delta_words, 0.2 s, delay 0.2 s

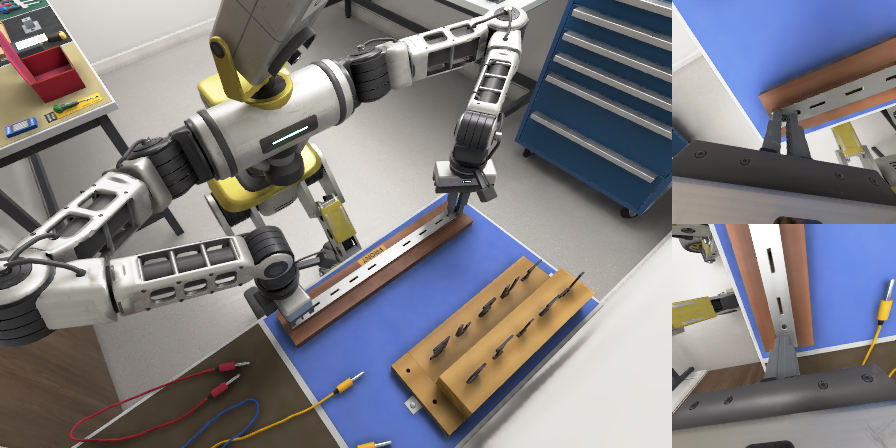R -130 659 295, 0 100 -1, 62 -1 -79, 0. L 215 661 535, 1 100 -1, -100 1 1, 9. Base. Camera 1439, -6 79 60, 100 7 0

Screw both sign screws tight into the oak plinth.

R left 1 down 6 tipaway 1 open 10 L down 4 tipaway 0 close 9 B500500500
